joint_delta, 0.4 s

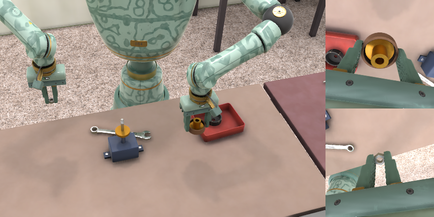R joints 109 48 -130 111 -109 70 -152, 414 -259 209, 0 0 -100, 21 -98 0, 16. L joints 79 42 -101 100 -130 86 -125, 440 209 148, 0 1 -100, 33 -94 -1, 57. Torso joints 440. Base. Camera 1446 101 1192, -72 0 -70, -4 100 3

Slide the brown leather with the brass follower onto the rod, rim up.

R500501500500500500500484 L539374515485507565570494 B500500500
